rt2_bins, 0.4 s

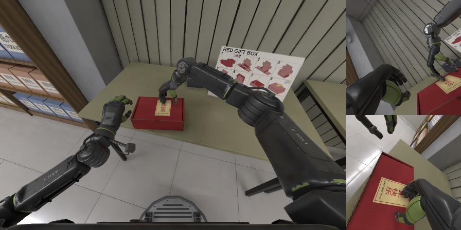R 584 23 881, -5 -12 -99, 38 92 -13, 46, tips 15 14 124, 21 76 125, 4 76 125, -12 80 122, -27 82 109. L 471 187 954, 82 -13 -56, -56 7 -83, 24, tips 15 -27 124, 21 -66 125, 4 -66 125, -12 -67 122, -27 -69 109. Base. Head 0 49. Camera 99 1 1333, 66 0 -75, 0 -100 0

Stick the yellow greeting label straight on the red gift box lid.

0 101 141 127 128 128 128 115 128 128 128 129 130 129 128 129 128 128 128 128 128 128 128 128 128 128 128 128 128 191 128 128 128 128 128 128 128 128 128 128 128 128 128 128 128 128 128 128 128 128
